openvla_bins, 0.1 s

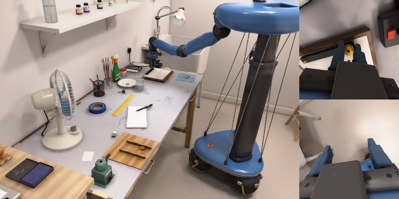R 939 -348 2320, 8 59 81, 82 42 -38, 80. L 24 -293 2277, -2 87 49, 81 -27 52, 23. Base. Camera 1660, 2 -87 -48

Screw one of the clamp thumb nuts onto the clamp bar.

128 128 128 128 128 128 217 129 128 129 127 167 150 0 128 128 128
